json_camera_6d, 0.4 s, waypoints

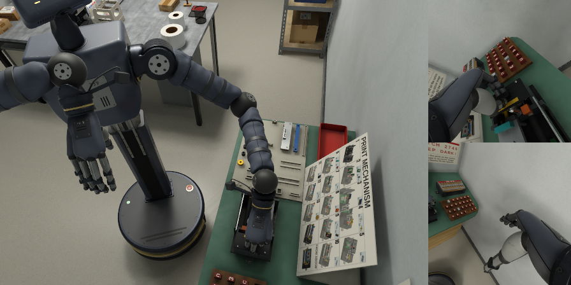R -242 53 674, 8 61 79, 22 76 -61, 96, tips 15 -12 123, 21 106 124, 4 106 125, -13 107 122, -28 104 102. L 123 318 930, 8 67 74, 26 -73 63, 8, tips 16 -34 124, 24 -57 125, 7 -57 125, -10 -42 56, -22 -42 51. Base. Camera 1020, -8 -61 -79
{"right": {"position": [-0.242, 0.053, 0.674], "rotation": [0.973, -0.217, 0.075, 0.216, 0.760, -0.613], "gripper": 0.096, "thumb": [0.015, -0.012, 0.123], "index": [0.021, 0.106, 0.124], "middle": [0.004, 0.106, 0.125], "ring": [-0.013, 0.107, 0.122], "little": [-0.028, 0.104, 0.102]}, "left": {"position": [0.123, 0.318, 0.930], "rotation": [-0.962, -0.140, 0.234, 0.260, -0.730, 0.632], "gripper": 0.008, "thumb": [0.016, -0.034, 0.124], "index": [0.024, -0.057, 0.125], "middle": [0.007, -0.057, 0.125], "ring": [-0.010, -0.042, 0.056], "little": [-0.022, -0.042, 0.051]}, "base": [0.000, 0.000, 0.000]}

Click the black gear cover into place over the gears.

{"right": {"position": [-0.242, 0.053, 0.674], "rotation": [0.973, -0.217, 0.075, 0.216, 0.760, -0.614], "gripper": 0.096, "thumb": [0.015, -0.012, 0.123], "index": [0.021, 0.106, 0.124], "middle": [0.004, 0.106, 0.125], "ring": [-0.013, 0.107, 0.122], "little": [-0.028, 0.104, 0.102]}, "left": {"position": [0.123, 0.327, 0.942], "rotation": [-0.962, -0.142, 0.233, 0.261, -0.730, 0.632], "gripper": 0.000, "thumb": [0.020, -0.070, 0.106], "index": [0.020, -0.039, 0.118], "middle": [0.004, -0.038, 0.115], "ring": [-0.010, -0.043, 0.056], "little": [-0.021, -0.042, 0.051]}, "base": [0.000, 0.000, 0.000]}
